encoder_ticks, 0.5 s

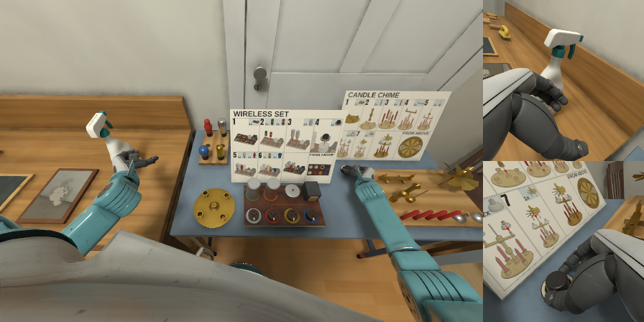R joints 31 20 -24 54 -16 -23 116, 652 -322 16, 65 40 -65, 53 -85 0, 17, tips 16 24 124, 15 70 125, 6 43 65. L joints -31 32 9 137 -27 -67 138, 370 440 181, 85 0 -52, 1 -100 1, 60, tips 15 -9 124, 21 -85 126, 4 -84 126. Torso joints 358. Base. Camera 122 21 625, 58 17 -80, 28 -96 0
2402,2274,1779,2664,1860,1782,3362,17,16,24,124,15,70,125,6,43,65,1696,2415,2147,3602,1744,1290,3620,60,15,-9,124,21,-85,126,4,-84,126,358,0,0,2048

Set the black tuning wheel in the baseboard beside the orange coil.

2336,2366,1749,2917,1952,1622,3344,3,16,36,122,17,58,122,6,44,63,1696,2415,2147,3600,1743,1291,3621,60,15,-9,124,21,-84,126,4,-84,126,358,0,0,2048
